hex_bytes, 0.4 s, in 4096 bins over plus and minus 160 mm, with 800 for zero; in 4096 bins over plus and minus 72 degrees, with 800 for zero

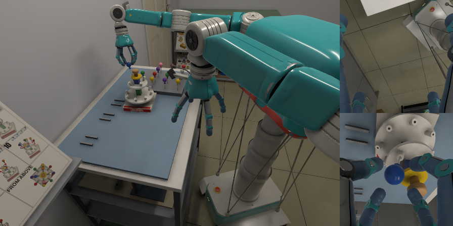R -220 398 872, 9 97 -24, 71 -23 -66, 45, tips 0 -29 123, 29 0 123, 0 29 123, -29 0 123. L 70 348 406, 0 100 0, -24 0 97, 126, tips 0 73 123, 73 0 123, 0 -73 123, -73 0 123. Base. Camera 1473, -3 64 76, 100 4 0

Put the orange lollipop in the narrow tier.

9AA92964081F82B737A45800800800800800800800800800800800800800800800800800800000800800800800800800800800800800800800800800800
